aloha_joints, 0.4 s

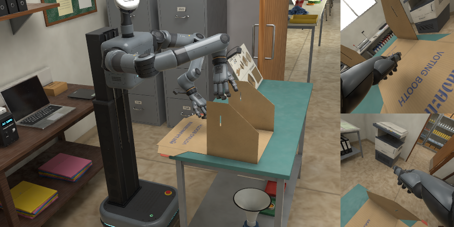R joints 85 49 -64 78 -120 108 -51, 644 -157 329, 25 14 -96, 10 -99 -12, 0, tips 67 95 80, 27 81 105, 6 85 111, -16 79 105. L joints 52 67 -78 131 -155 57 -105, 402 78 72, 3 -4 -100, -94 33 -4, 0, tips 66 -95 79, 27 -81 105, 6 -85 111, -16 -80 106. Torso joints 686. Base. Camera 1084 -1610 937, -41 81 -41, 90 43 -7
[0.902, 1.167, -1.357, 2.280, -2.698, 1.001, -1.833, 0.00, 0.066, -0.095, 0.079, 0.027, -0.081, 0.105, 0.006, -0.085, 0.111, -0.016, -0.080, 0.106, 1.486, 0.862, -1.118, 1.367, -2.092, 1.881, -0.893, 0.00, 0.067, 0.095, 0.080, 0.027, 0.081, 0.105, 0.006, 0.085, 0.111, -0.016, 0.079, 0.105, 0.686, 0.000, 0.000, 0.000]

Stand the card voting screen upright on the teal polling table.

[0.961, 1.294, -1.429, 2.354, -2.622, 0.751, -2.052, 0.00, 0.067, -0.094, 0.079, 0.027, -0.081, 0.104, 0.006, -0.085, 0.111, -0.016, -0.080, 0.106, 1.594, 0.795, -1.273, 1.304, -2.058, 1.940, -0.819, 0.00, 0.067, 0.095, 0.080, 0.027, 0.081, 0.104, 0.006, 0.085, 0.111, -0.016, 0.079, 0.105, 0.687, 0.000, 0.000, 0.000]
